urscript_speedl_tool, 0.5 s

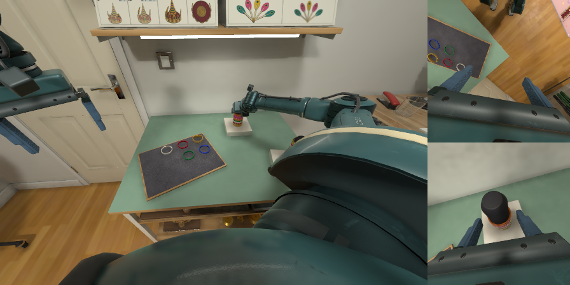R 147 412 695, -4 66 75, 100 1 5, 74. L -317 200 239, 0 100 0, -78 0 -62, 110. Base. Head -38 43. Camera 1351, 0 68 73, 100 0 0

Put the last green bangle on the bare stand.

speedl(in_tool([-0.084, -0.103, -0.115, 0.19, -0.01, -0.18]), a=5) # right
rq_move(83) # right
speedl(in_tool([0.000, 0.000, 0.000, 0.00, 0.00, 0.00]), a=5) # left
rq_move(0) # left
set_base([0.000, 0.000, 0.000])
set_head([0.00, 0.00])
